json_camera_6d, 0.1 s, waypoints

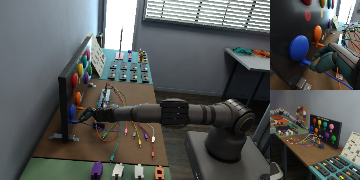R -264 142 1009, -81 55 21, -11 -49 86, 5, tips 12 28 104, 13 52 105, 5 37 53. Base. Camera 734, 12 -87 -48
{"arm": {"position": [-0.264, 0.142, 1.009], "rotation": [-0.580, -0.673, -0.460, -0.111, -0.494, 0.863], "gripper": 0.005, "thumb": [0.012, 0.028, 0.104], "index": [0.013, 0.052, 0.105], "middle": [0.005, 0.037, 0.053]}, "base": [0.000, 0.000, 0.000]}

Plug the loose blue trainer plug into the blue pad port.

{"arm": {"position": [-0.217, 0.107, 0.991], "rotation": [-0.559, -0.621, -0.550, -0.273, -0.488, 0.829], "gripper": 0.008, "thumb": [0.013, 0.026, 0.104], "index": [0.013, 0.053, 0.105], "middle": [0.005, 0.036, 0.055]}, "base": [0.000, 0.000, 0.000]}
